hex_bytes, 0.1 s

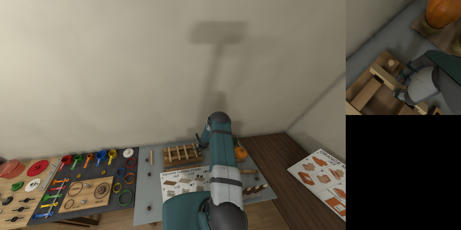R 210 955 562, -56 82 11, 81 52 25, 12, tips 15 34 124, 23 62 125, 6 59 125. Base. Camera 1033, 0 68 73, 100 0 0

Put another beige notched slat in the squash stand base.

808804807800800800FFF800800800800800800800800800800800800
